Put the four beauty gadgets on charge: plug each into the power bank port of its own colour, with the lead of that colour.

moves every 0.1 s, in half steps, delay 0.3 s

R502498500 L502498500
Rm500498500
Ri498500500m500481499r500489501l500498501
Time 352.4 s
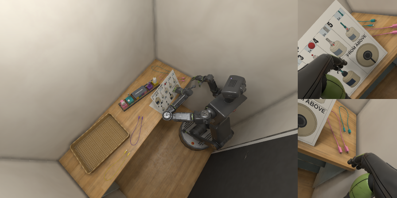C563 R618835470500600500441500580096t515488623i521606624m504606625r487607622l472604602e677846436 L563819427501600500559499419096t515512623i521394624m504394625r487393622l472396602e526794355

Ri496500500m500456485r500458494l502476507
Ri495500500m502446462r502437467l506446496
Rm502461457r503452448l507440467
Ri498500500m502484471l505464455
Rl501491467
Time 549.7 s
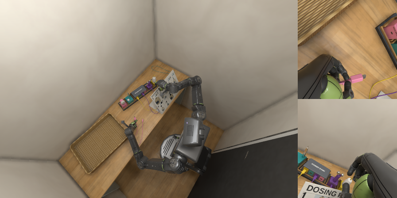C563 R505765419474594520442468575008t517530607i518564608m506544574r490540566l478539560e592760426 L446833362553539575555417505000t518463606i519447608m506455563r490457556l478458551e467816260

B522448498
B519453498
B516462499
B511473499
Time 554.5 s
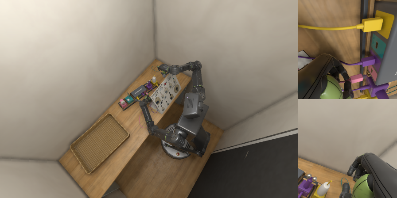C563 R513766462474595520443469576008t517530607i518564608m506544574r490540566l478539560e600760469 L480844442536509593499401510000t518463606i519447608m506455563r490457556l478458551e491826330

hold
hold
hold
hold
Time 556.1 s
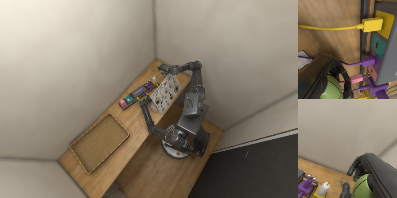C563 R513766462474595520443469576008t517530607i518564608m506544574r490540566l478539560e600760469 L480844442536509593499401510000t518463606i519447608m506455563r490457556l478458551e491826330

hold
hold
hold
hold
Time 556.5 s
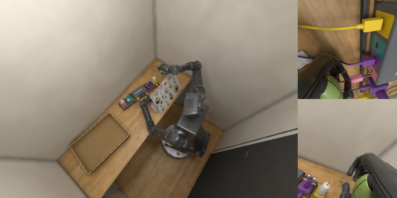C563 R513766462474595520443469576008t517530607i518564608m506544574r490540566l478539560e600760469 L480844442536509593499401510000t518463606i519447608m506455563r490457556l478458551e491826330

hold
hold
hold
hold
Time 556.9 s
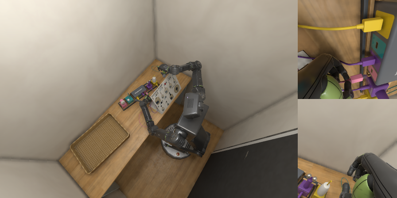C563 R513766462474595520443469576008t517530607i518564608m506544574r490540566l478539560e600760469 L480844442536509593499401510000t518463606i519447608m506455563r490457556l478458551e491826330

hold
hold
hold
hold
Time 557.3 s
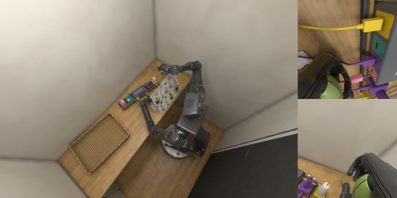C563 R513766462474595520443469576008t517530607i518564608m506544574r490540566l478539560e600760469 L480844442536509593499401510000t518463606i519447608m506455563r490457556l478458551e491826330

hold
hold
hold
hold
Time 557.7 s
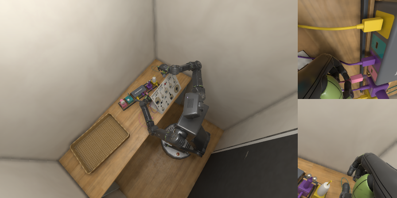C563 R513766462474595520443469576008t517530607i518564608m506544574r490540566l478539560e600760469 L480844442536509593499401510000t518463606i519447608m506455563r490457556l478458551e491826330

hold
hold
L500500500
L498500502
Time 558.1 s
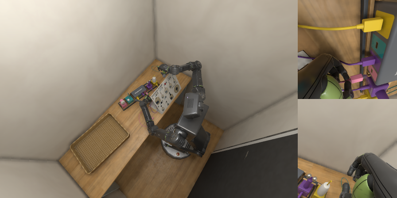C563 R513766462474595520443469576008t517530607i518564608m506544574r490540566l478539560e600760469 L480844442536509593499401510000t518463606i519447608m506455563r490457556l478458551e491826330

L496502504500502498500
L492504508e494486512
L492506510502500496500e492484512
L490506508e492484512
L492504506e492486510
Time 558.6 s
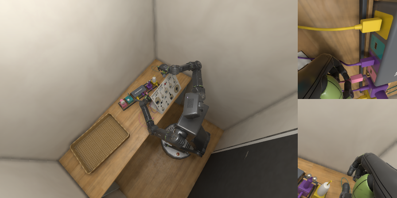C563 R513766462474595520443468576008t517530607i518564608m506544574r490540566l478539560e600760469 L479845443536509593499401510000t518463606i519447608m506455563r490457556l478458551e491826331

L496502502500502500500e492488508
Le496494504
L500500498
hold
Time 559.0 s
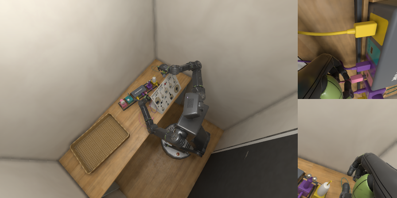C563 R513766462474595520443468576008t517530607i518564608m506544574r490540566l478539560e600760469 L477846446537508593497401510000t518463606i519447608m506455563r490457556l478458551e489823333

hold
L502498500
hold
L500498502
L496498504
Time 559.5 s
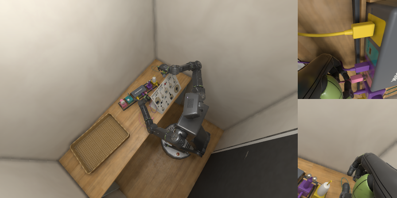C563 R513766462474595520443468576008t517530607i518564608m506544574r490540566l478539560e600760469 L477846446537508592497401510000t518463606i519447608m506455563r490457556l478458551e488822333

L496498504
L496496504e494488506
L498496502t501490495i502510494e494490504
Lt501489494i502511493e498494502
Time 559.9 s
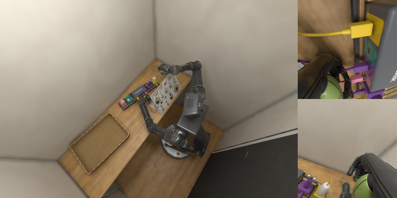C563 R513766462474595520443468576008t517530607i518564608m506544574r490540566l478539560e600760469 L476847447537508592497401510000t518463606i519447608m506455563r490457556l478458551e488821334

Lt502487493i503512492
Lt502486492i502513491
Lt503485492i503514491
L496496502
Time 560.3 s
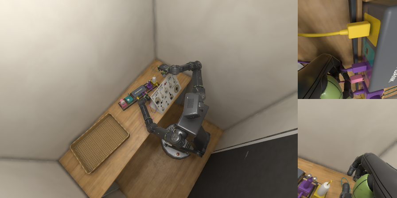C563 R513766462474595520443468576008t517530607i518564608m506544574r490540566l478539560e600760469 L476847447537508592497401510000t517463606i519448608m506455563r490457556l478458551e488820335

L494496506e494488508
L494496508e492482510
L492496508e492482510
hold
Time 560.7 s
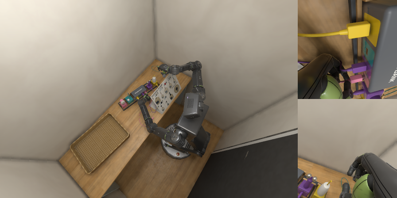C563 R513766462474595520443468576008t517530607i518564608m506544574r490540566l478539560e600760469 L476847447537508592497401510000t517462606i519448608m506455563r490457556l478458551e488820335

L492494506
hold
hold
hold
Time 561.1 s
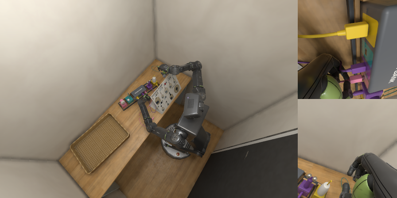C563 R513765462474594520443468576008t517530607i518564608m506544574r490540566l478539560e600760469 L476847448538508592497401510000t516462606i519448608m506455563r490457556l478458551e486818336

hold
hold
hold
L490494510
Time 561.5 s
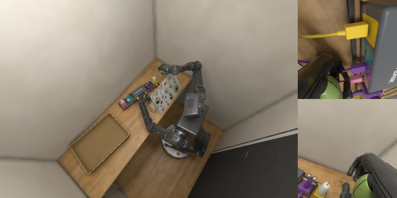C563 R513766462474595520443468576008t517530607i518564608m506544574r490540566l478539560e600760469 L476847448538508592497401510000t516462606i519447608m506455563r490457556l478458551e486818336

L488492512e496484512
L486490514e494478514
L486492514e496480514
L492494510502500500500e498486510
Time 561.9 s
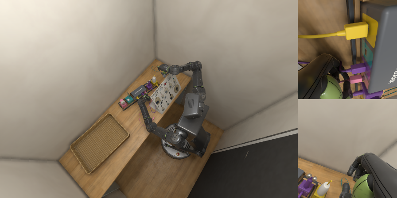C563 R513765462474594520443468576008t517530607i518564608m506544574r490540566l478539560e600760469 L476847448538509592497401511000t516462605i519447607m506455563r490457556l478458551e486817336

hold
hold
hold
L494494506
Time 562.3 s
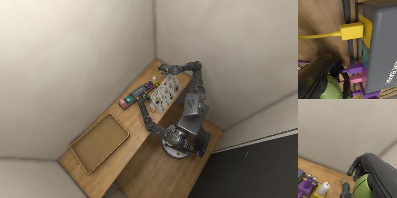C563 R513765462474594520443468576008t517530607i518564608m506544574r490540566l478539560e600760469 L475847449537508592496401510000t516462605i519447607m506455563r490457556l478458551e485815337

L496494504
L498494500
L500494498
L504496494
L506494490
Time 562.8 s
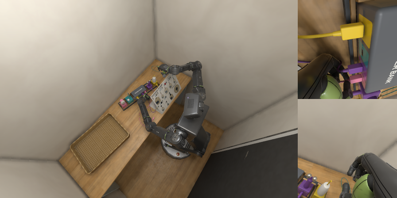C563 R513766462474595520443468576008t517530607i518564608m506544574r490540566l478539560e600760469 L475847449537508592496401510000t516462605i519448607m506455563r490457556l478458551e485815337

L506496490
R502496494 L506496492
hold
hold
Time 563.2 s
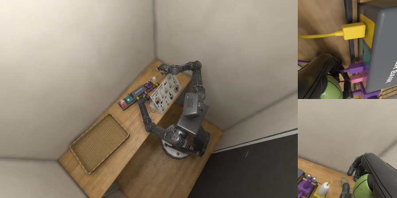C563 R512766462474595520443469576008t517530607i518564608m506544574r490540566l478539560e600760469 L475846449537508593497401510000t517462606i519448608m506455563r490457556l478458551e484816335

L502496496
hold
hold
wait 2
Lt502489493i502510493m500500502r500500501l500501501
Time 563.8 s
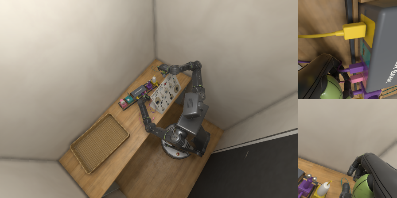C563 R513766462474595520443468576008t517530607i518564608m506544574r490540566l478539560e600760469 L475846448537508592497401510000t517462606i519448608m506455563r490457556l478458551e484816334

Lt501498498i500499497m500502506r500500504l501501502
Lt501506500i499490499m500501507r500501506l501502507
Lt500508501i498489500m500501508r500502508l501502507
Lt499508501i498490501
Lt500503500i499492501r500501503l500501503
Li499494501m500500502
